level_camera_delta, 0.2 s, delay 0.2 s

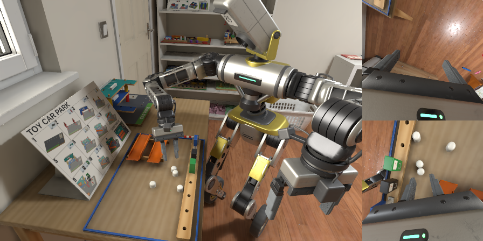R -31 548 643, 13 93 -35, -94 0 -34, 35. L 244 372 278, 0 100 0, 99 0 11, 110. Base. Camera 613, 1 51 86, 100 -2 0

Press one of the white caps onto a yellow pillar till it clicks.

R510505485500499500500 L500500500 B500500500
